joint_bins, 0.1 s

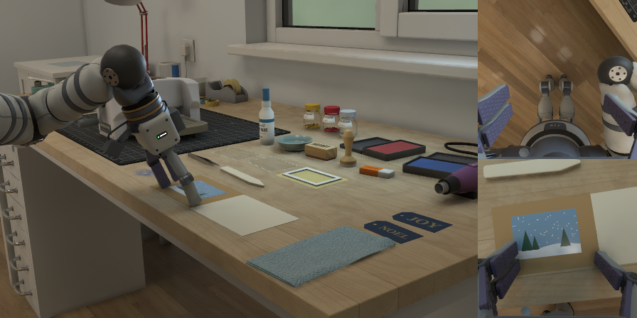R joints 104 -15 -111 136 111 -105 -58, 307 -462 13, 26 -27 -93, -79 -61 -5, 104. L joints 165 7 94 74 -47 -108 76, 343 -10 276, 0 0 -100, 0 -100 0, 120. Torso joints 312. Camera -611 -758 324, 94 20 -26, 20 -98 -4

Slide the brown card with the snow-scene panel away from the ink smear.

131 128 130 128 127 130 126 219 128 128 128 128 128 128 128 255 128
